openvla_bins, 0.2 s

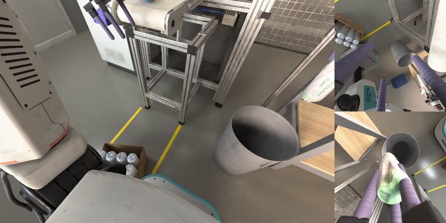R 516 -148 386, 24 60 77, -37 78 -49, 42. L -179 -317 529, 43 59 69, 63 -74 25, 103. Head 29 53. Camera 1091, 0 -59 -80

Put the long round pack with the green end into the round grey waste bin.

128 127 127 128 128 128 89 128 127 127 128 128 128 227 128 128
